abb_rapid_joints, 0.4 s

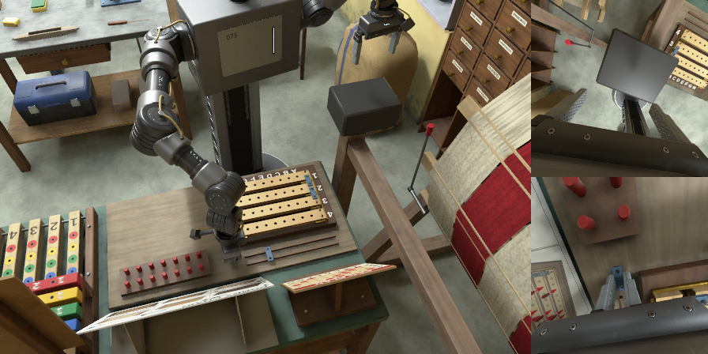R joints 96 23 -121 65 -66 17 53, 637 -296 24, 0 0 -100, -99 16 0, 15. L joints 156 32 -123 115 -76 51 161, 409 264 395, 0 0 -100, -2 -100 0, 110. Torso joints 681. Base. Camera 1230 -436 1129, -58 25 -78, 42 91 -2
T_ROB_R: MoveAbsJ [96.1,23.1,-121.3,64.8,-65.7,17.1,52.9], vmax, fine, tool0;
T_ROB_R: g_MoveTo 15.1;
T_ROB_L: MoveAbsJ [155.8,32.4,-123.3,114.7,-75.6,51.0,161.5], vmax, fine, tool0;
T_ROB_L: g_MoveTo 110.0;
Set_torso [681.3];
Set_base [0.0,0.0,0.0];

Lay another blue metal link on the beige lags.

T_ROB_R: MoveAbsJ [99.1,22.2,-120.6,67.3,-67.7,18.1,50.8], vmax, fine, tool0;
T_ROB_R: g_MoveTo 8.6;
T_ROB_L: MoveAbsJ [155.9,32.4,-123.3,114.7,-75.6,50.9,161.4], vmax, fine, tool0;
Set_base [-0.1,0.0,0.0];
